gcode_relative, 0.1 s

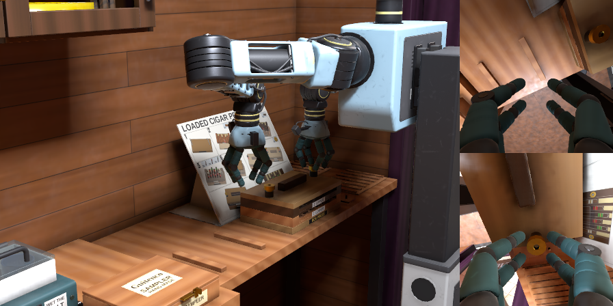R 332 -170 118, -1 0 -100, 98 -19 0, 30, tips 19 -23 131, 19 23 131, -19 23 131, -19 -24 131. L 310 205 170, 0 0 -100, -48 -88 0, 30, tips 18 23 131, 19 -23 131, -19 -23 131, -19 23 131. Base. Camera -542 1417 617, 58 -78 -25, -80 -60 -1

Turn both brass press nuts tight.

T1 G91 G1 X1.6 Y-8.3 Z11.6 A-0.3 B0.4 C2.5 S29.7
T2 G91 G1 X0.0 Y0.0 Z0.0 A0.0 B0.0 C0.0 S30.7
